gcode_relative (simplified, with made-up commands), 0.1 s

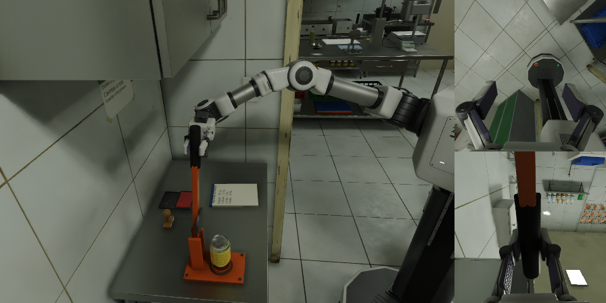R 768 -455 1285, 70 71 -1, -71 70 -8, 26. L 563 248 1326, 0 0 -100, 0 -100 0, 96. Camera 1092 107 1664, -52 -68 -52, -78 62 -4

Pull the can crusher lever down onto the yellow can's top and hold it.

T1 G91 G1 X-3.7 Y3.0 Z-1.1 A-0.7 B-0.8 C-0.3 S0.0
